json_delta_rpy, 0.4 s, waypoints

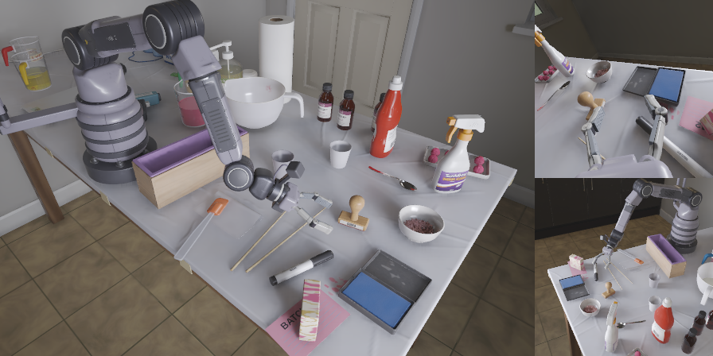R 583 262 110, 58 67 -46, 76 -65 0, 64. Camera 983 -146 633, -66 44 -61, 55 83 0

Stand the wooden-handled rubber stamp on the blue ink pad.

{"arm": {"position": {"x": -41.9, "y": 92.7, "z": -4.9}, "rotation": {"roll": 1.7, "pitch": -1.2, "yaw": 0.9}}}
